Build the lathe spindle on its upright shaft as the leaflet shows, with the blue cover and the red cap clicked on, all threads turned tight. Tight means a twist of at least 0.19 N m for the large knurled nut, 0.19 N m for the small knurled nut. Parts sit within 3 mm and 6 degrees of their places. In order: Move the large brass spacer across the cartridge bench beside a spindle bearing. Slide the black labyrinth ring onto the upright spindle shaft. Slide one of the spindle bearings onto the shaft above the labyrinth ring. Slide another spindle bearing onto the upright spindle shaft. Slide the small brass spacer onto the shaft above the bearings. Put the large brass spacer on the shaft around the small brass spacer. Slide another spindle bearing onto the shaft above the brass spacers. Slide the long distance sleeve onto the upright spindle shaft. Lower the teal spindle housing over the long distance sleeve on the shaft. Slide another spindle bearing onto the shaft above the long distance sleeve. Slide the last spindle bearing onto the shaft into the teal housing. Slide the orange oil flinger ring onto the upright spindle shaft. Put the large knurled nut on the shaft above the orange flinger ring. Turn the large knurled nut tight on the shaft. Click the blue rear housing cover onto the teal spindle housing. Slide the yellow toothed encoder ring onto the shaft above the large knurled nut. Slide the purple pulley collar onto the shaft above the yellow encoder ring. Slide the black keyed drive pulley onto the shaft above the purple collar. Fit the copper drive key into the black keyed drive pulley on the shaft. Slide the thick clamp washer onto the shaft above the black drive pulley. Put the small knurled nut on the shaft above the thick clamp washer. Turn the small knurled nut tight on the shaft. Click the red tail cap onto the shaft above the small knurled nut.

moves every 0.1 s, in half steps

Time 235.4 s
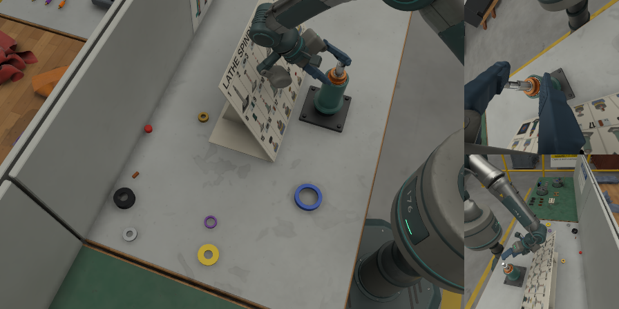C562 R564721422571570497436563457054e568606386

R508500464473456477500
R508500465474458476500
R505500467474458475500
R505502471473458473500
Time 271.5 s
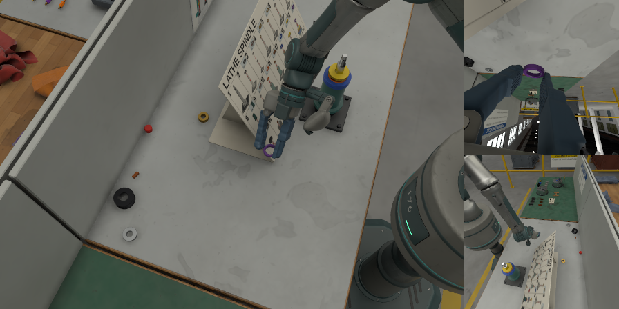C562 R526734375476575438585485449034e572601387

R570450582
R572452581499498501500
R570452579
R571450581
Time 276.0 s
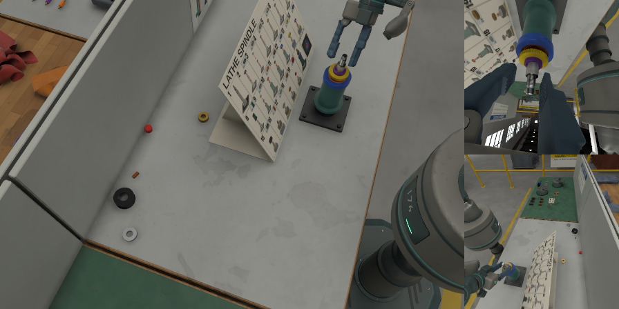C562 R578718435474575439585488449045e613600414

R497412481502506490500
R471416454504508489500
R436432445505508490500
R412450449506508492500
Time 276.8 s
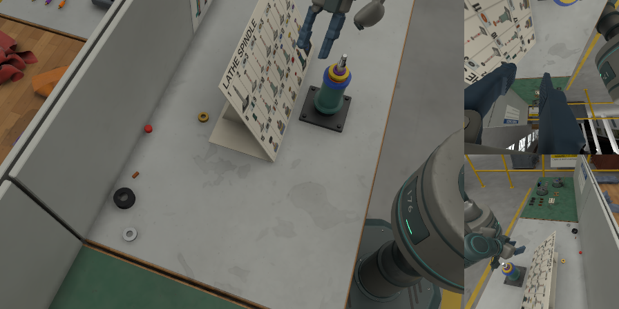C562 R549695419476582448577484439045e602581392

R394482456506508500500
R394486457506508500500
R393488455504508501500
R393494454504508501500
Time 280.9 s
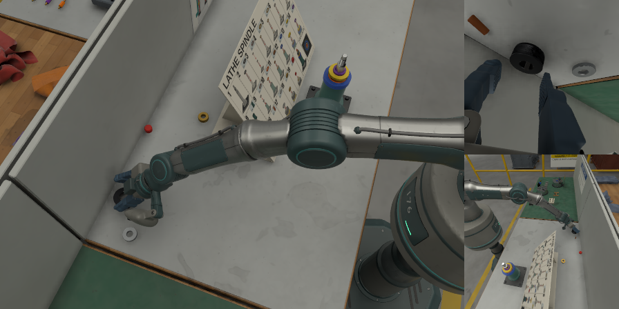C562 R419768351435576490516500401067e538664347

R509520506
R510528504
R506526501
R506518499
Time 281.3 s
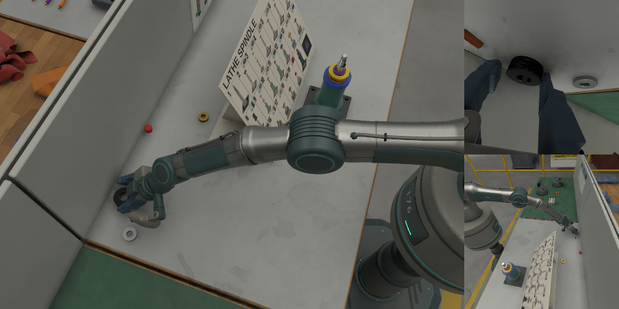C562 R420774352436576489516500401067e539670347

R504504499
hold
hold
hold
R507500497500500500482
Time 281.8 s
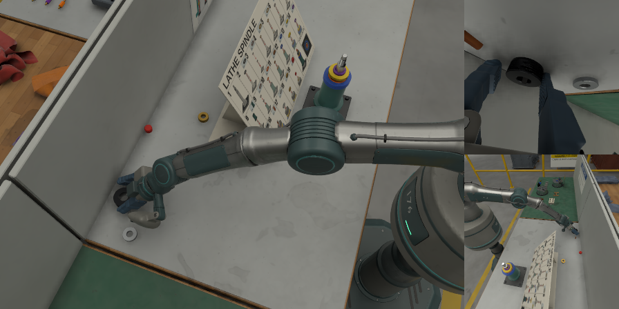C562 R420774352436576490516500401067e539671347

hold
hold
hold
hold
hold
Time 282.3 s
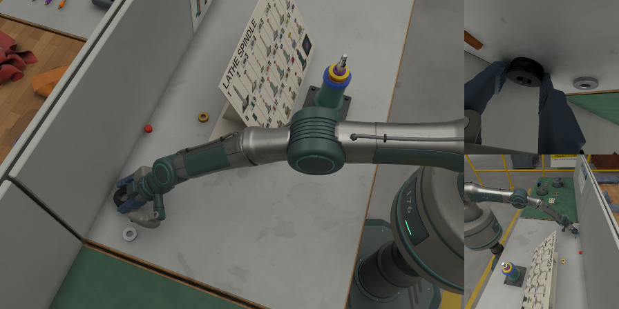C562 R420774352436576490516500401057e539671347

R508476499
R510452502498504498500
R518428515493514495500
R533422525489522488500
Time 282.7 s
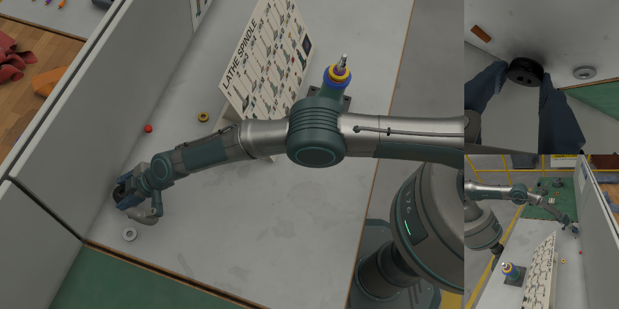C562 R421767353437577490512497401057e538661348

R542422531487528485500
R546424532486532484500
R547426534485534483500
R547426536485536484500
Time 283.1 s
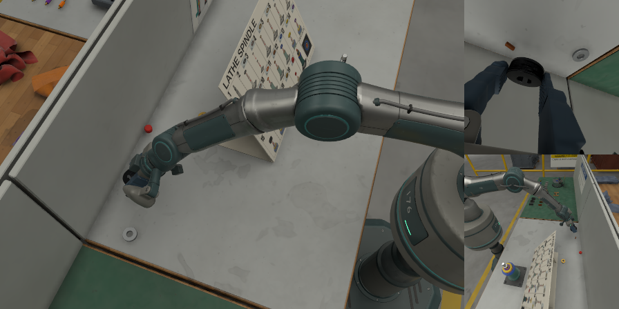C562 R430752360444583495488486402057e540640350

R548422541488538485500
R549418542488538485500
R551412543491540484500
R551410547491544484500
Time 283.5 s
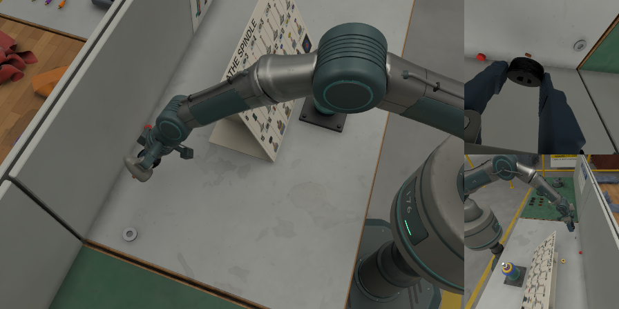C562 R440736369453588501458479411057e545622352

R553406551493548483500
R558404554495550484500
R562402554496552484500
R567404554499554483500
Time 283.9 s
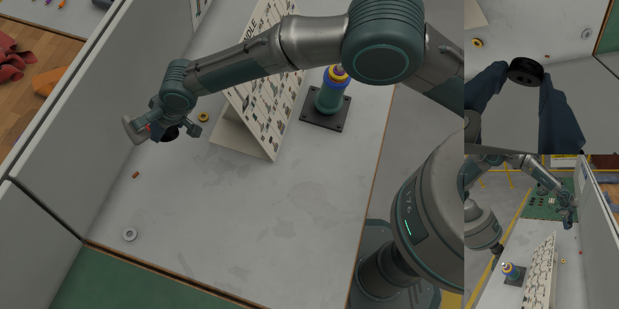C562 R453717380466594511427481434057e552606354

R569408551502556484500
R571414548505556484500
R575422548505556485500
R578430547508558486500
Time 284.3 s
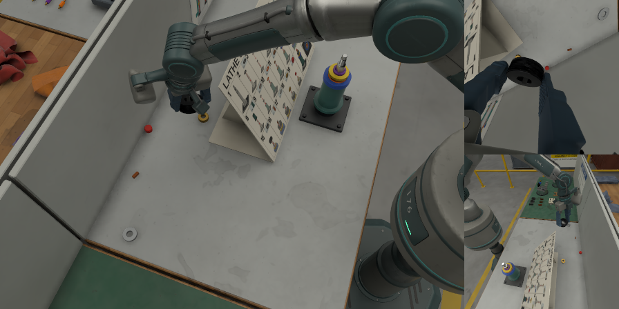C562 R468700391484596522405492469057e560595354

R585440547508558486500
R587450546506556487500
R590462547507556487500
R595472549508556486500
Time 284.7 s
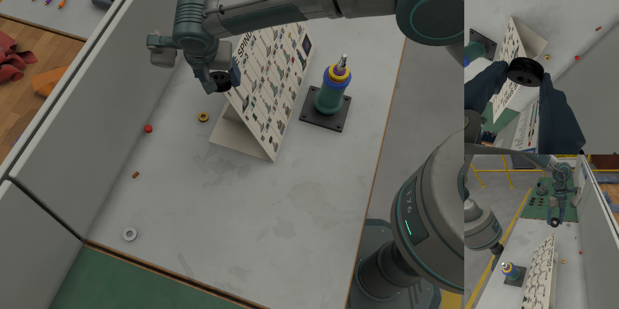C562 R486690401504596529401501511057e565589356

R600482548508556485500
R602488549507556484500
R604496546508558485500
R605500546509556484500
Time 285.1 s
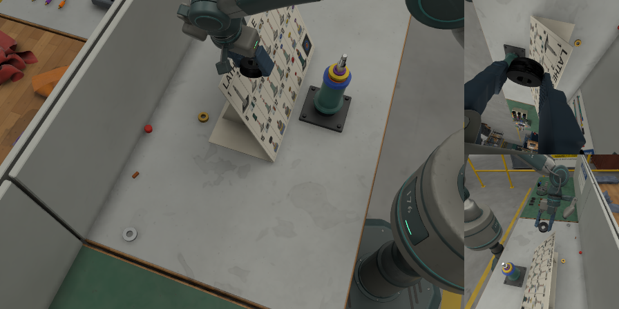C562 R507689412526593527414509551057e569588362

R607504545508556485500
R608506545507556486500
R608508542508556484500
R604508541509556483500
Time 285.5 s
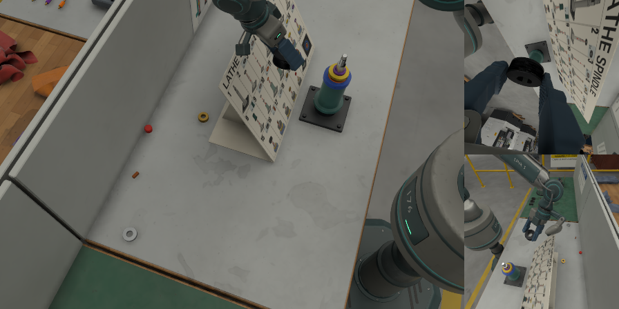C562 R527691421542589519439512579057e572588370

R604510541509556484500
R603512541509554487500
R602512539509554487500
R599514538508554486500
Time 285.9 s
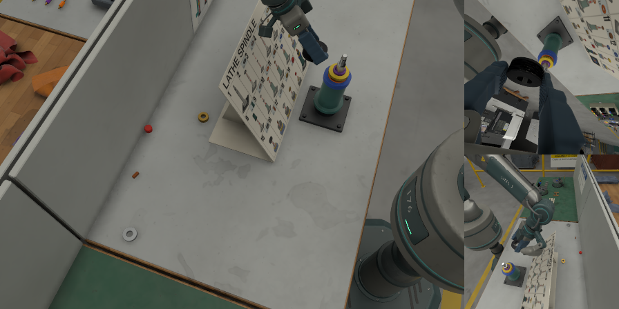C562 R552695431557582500484511598057e577591382

R596516537508554488500
R593518537510554487500
R587522531508548488500
R573526525507540491500
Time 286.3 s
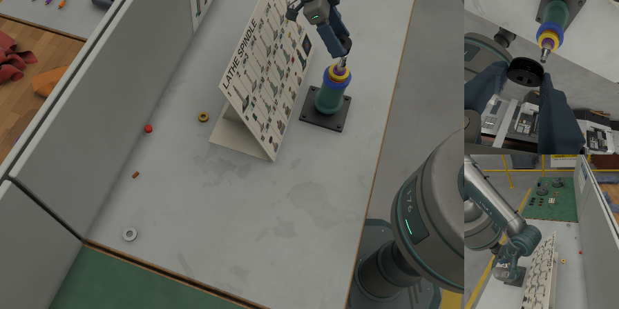C562 R569699439561578483520505598057e584596394

R550532516505528493500
R530530508503518495500
R513518501
hold
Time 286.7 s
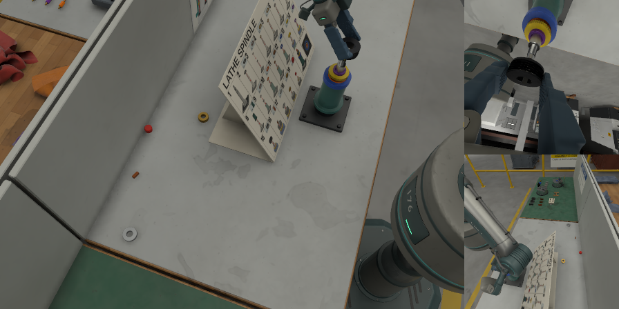C562 R579707443560575474539501592057e586601400

R503496497
hold
hold
hold
R498496496
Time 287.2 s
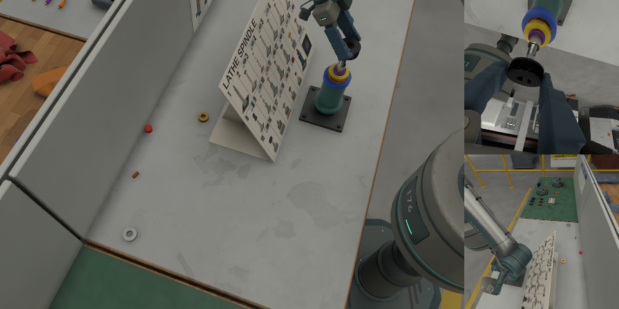C562 R579707443560575474539500592057e586601400

R497496497
hold
hold
hold
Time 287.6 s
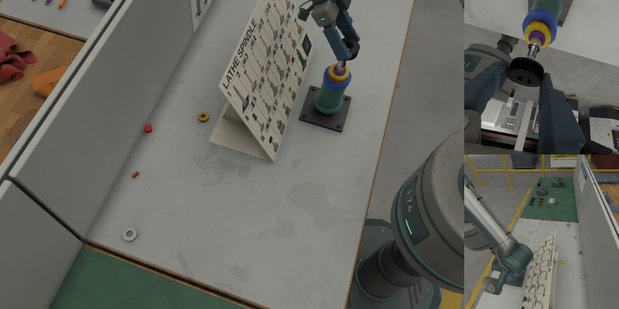C562 R578707443560575474539500592057e586601400

R501508497
R500522496
R501530497
R501532497
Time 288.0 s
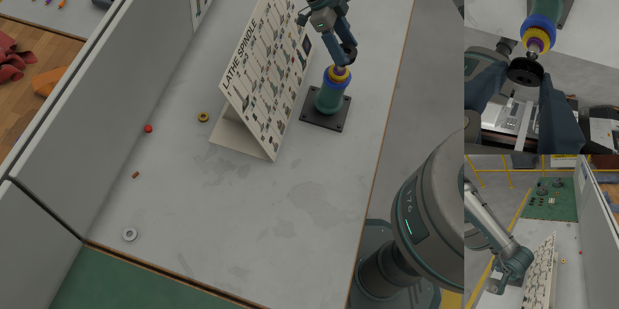C562 R578712442560575474539500592057e585604402

R501530497
R501526497
R501522497
R503520497
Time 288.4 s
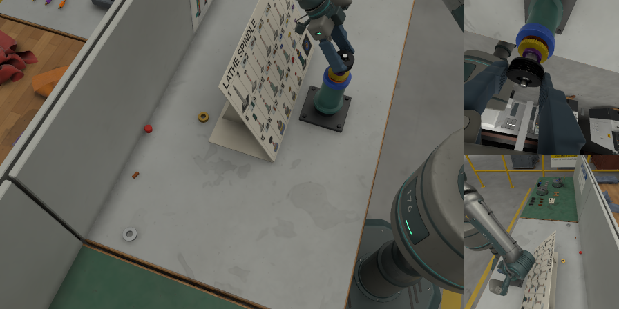C562 R578719443560575474539500592057e583608403

R503518497
R503518497
R503514497
R503508497
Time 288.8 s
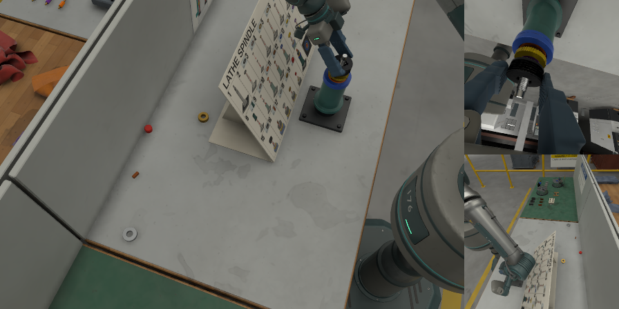C562 R578723443560576474539500592057e582611405

hold
hold
R501496497
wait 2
R503496497500504500500
R505498496500508500510
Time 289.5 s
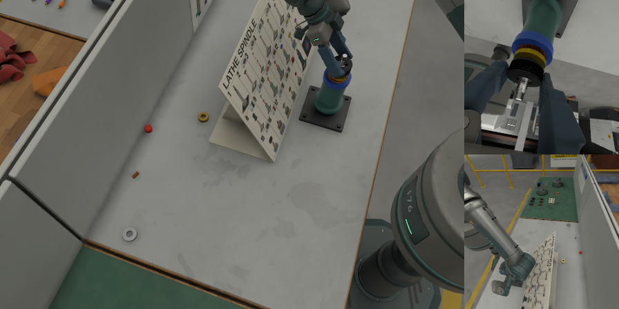C562 R578724442560576474540500592057e582611405

hold
hold
hold
hold
R502498499
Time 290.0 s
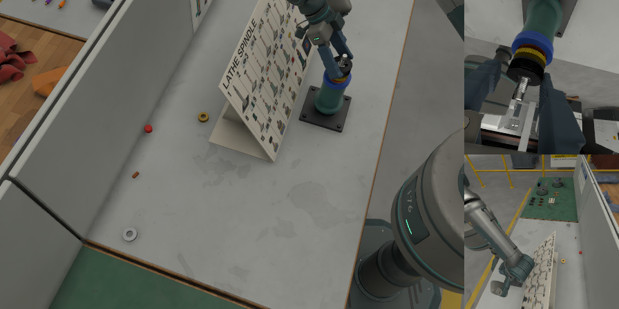C562 R578724442559575472542500591067e582612405

R503498503
hold
hold
hold
